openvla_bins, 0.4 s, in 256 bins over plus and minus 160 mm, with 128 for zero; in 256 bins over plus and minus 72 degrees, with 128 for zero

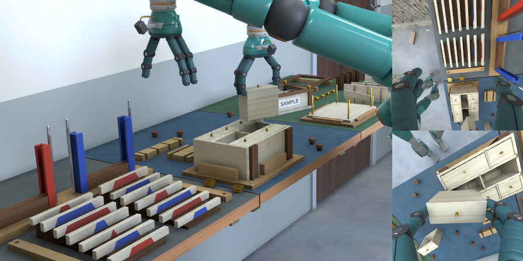R 179 -125 1836, 5 96 27, -87 18 -47, 102, tips 0 -61 145, 12 58 146, -12 58 147. L -66 -127 1470, 4 96 26, -70 -16 69, 126, tips 0 75 145, 12 -74 147, -12 -74 147. Base. Camera 598, -5 -96 -27

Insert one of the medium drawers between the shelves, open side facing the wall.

118 140 112 126 95 118 177 128 128 128 128 128 128 128 128 128 128 128 128 128 128 128 255 128 128 128 128 128 128 128 128 128 128 128 128
